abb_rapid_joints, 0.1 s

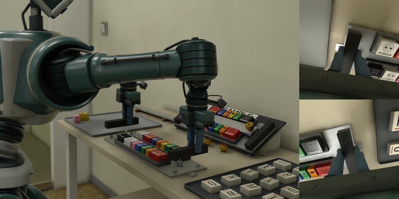R joints 105 49 -114 107 -84 75 51, 443 -222 78, 0 0 -100, 8 -100 0, 23. L joints 76 46 -81 114 -99 94 71, 407 174 70, -1 1 -100, 8 -100 -1, 23. Torso joints 320. Base. Camera -210 -1088 435, 48 85 -19, 87 -49 3
T_ROB_R: MoveAbsJ [104.9,49.0,-114.5,107.3,-84.2,74.5,50.7], vmax, fine, tool0;
T_ROB_R: g_MoveTo 23.2;
T_ROB_L: MoveAbsJ [76.3,46.2,-80.6,114.1,-98.6,94.2,71.4], vmax, fine, tool0;
T_ROB_L: g_MoveTo 23.2;
Set_torso [320.2];
Set_base [0.0,0.0,0.0];

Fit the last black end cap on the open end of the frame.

T_ROB_R: MoveAbsJ [104.2,49.0,-114.9,107.9,-85.6,73.5,51.5], vmax, fine, tool0;
T_ROB_R: g_MoveTo 13.3;
T_ROB_L: MoveAbsJ [75.3,46.6,-80.9,113.8,-99.3,93.0,70.7], vmax, fine, tool0;
T_ROB_L: g_MoveTo 12.9;
Set_base [0.1,0.0,0.0];
